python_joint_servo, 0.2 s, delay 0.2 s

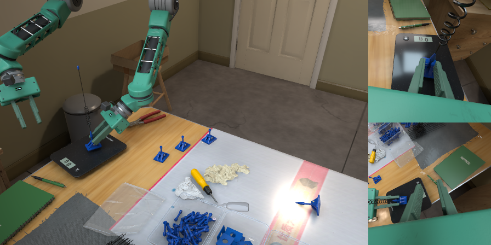R joints 40 -42 44 82 57 -70 -44, 394 -404 908, 67 12 -74, 19 -98 1, 32. L joints -40 20 -1 36 88 -41 89, 356 -242 771, 9 -82 -57, -99 -12 1, 21. Torso joints 461. Base. Camera 1308 -334 1462, -75 35 -56, 42 91 0
right.servo_j([0.705, -0.733, 0.769, 1.428, 0.994, -1.228, -0.776])
right.gripper.move(0.032)
left.servo_j([-0.698, 0.357, -0.017, 0.632, 1.528, -0.721, 1.549])
left.gripper.move(0.021)
torso.move(0.461)
base.move(0.000, 0.000, 0.000)

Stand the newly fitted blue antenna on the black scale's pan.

right.servo_j([0.703, -0.736, 0.769, 1.430, 0.992, -1.225, -0.777])
left.servo_j([-0.698, 0.451, -0.088, 0.536, 1.618, -0.702, 1.427])
left.gripper.move(0.000)
